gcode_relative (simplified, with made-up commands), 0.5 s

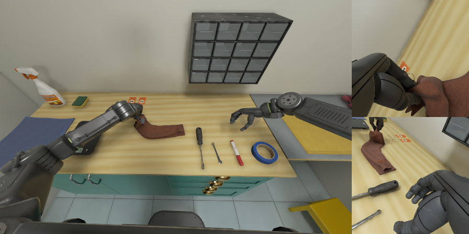R 492 -272 1041, -28 34 -90, 77 64 0, 40, tips 13 13 104, 18 66 106, 3 65 105, -11 66 102, -23 68 92. L 596 226 974, 16 20 -97, -97 22 -12, 0, tips 11 -30 105, 18 -41 105, 4 -42 105, -10 -38 102, -23 -40 92. Base. Head 2 49. Camera 132 2 1500, 66 2 -75, 3 -100 0

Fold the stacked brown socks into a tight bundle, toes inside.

T1 G91 G1 X-0.1 Y-0.4 Z-0.1
T2 G91 G1 X-32.8 Y-43.2 Z-13.9 A4.6 B-4.4 C9.5 S0.0
